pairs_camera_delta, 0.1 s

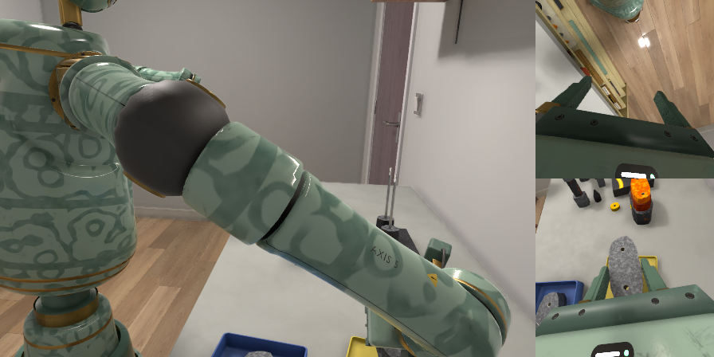R 180 214 524, 7 42 91, 99 5 -10, 54. L -240 -72 1146, -2 96 26, -67 -21 71, 110. Base. Camera 422, 2 -96 -26

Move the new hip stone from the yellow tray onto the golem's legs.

R: position x=+7 y=-54 z=+25 rotation rx=+0.1 ry=-0.7 rz=-0.1 grip=-6 | L: position x=+0 y=+1 z=+1 | base forward=+0 left=+0 turn_left=+0.0
